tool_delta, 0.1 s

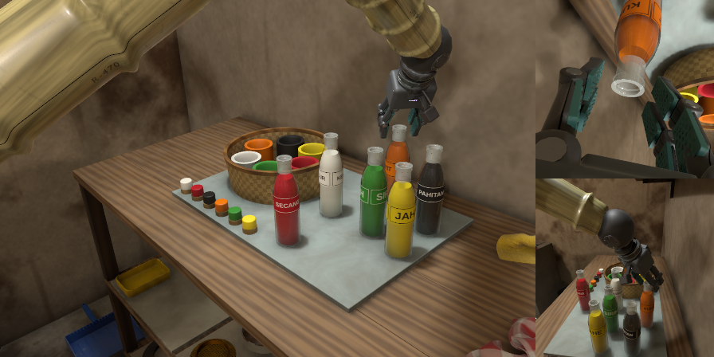R 256 375 968, -1 82 58, -100 0 -2, 54. Camera 581, -3 45 89, 100 6 0

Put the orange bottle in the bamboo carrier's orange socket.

R500501499500500500460
